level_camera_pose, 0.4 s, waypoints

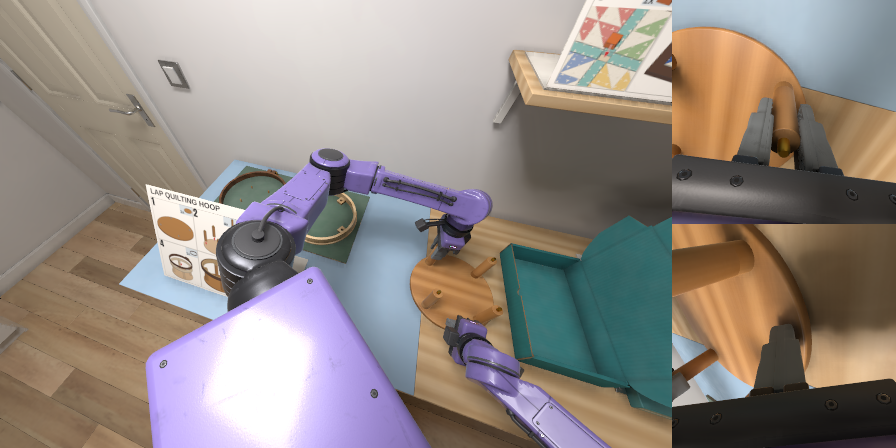R 320 656 144, 17 81 56, -24 58 -78, 0. L 307 596 337, 0 100 0, 22 0 97, 24. Base. Head 58 54. Camera 1533, 0 80 59, 100 0 0
R580664286517581556476558422000 L577649334500600500522500597024 B500500500 E500500

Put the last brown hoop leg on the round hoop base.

R580665286518582555476558422000 L577650334500600500596500529000 B501500499
